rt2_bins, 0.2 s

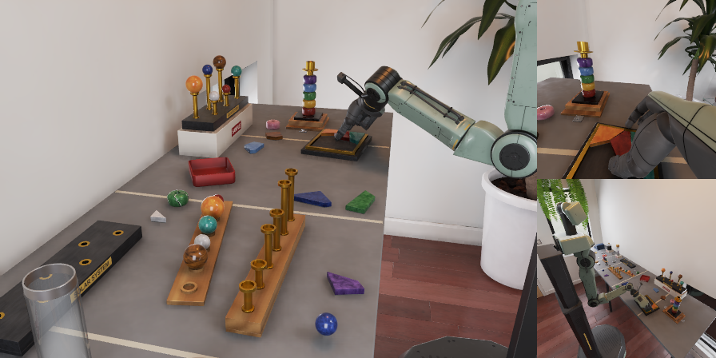R 423 -330 37, 47 -26 -84, -34 -93 9, 43, tips 21 12 149, 19 94 150, 8 54 76, -13 52 68. Base. Camera 431 1057 452, 14 -91 -38, -99 -16 0

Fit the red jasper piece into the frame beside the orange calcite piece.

0 128 128 129 128 128 128 162 128 128 128 128 128 128 128 128 128 128 128 128 128 128 128
